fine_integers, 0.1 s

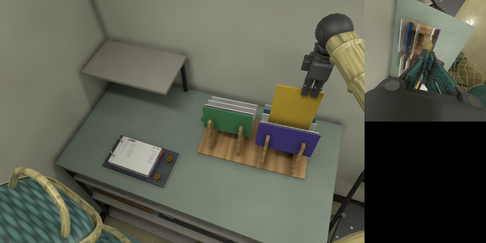R 801 -352 472, 0 2 -100, -100 -5 0, 2. Base. Camera 91 -293 1213, 51 31 -80, 39 -92 -11
80056,-35185,47194,-22672,21550,145,233,0,0,0

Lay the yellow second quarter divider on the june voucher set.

79252,-33474,51460,-22651,20394,412,1,1,1,0
